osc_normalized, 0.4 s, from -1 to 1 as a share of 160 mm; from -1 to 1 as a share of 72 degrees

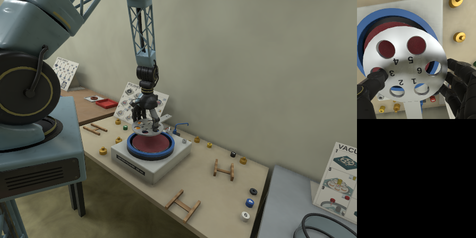R 505 340 198, 7 5 -100, -26 97 3, 116, tips 0 -70 176, 30 67 178, 0 69 178, -30 60 178. Base. Camera 162 -456 630, 52 75 -41, 85 -51 13

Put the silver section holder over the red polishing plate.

[0.058, -0.120, 0.004, -0.034, 0.021, 0.005, -0.32, 0.000, 0.000, 0.000, 0.000, 0.000, 0.000, 0.000, 0.000, 0.000, 0.000, 0.000, 0.000, 0.000, 0.000, 0.000]
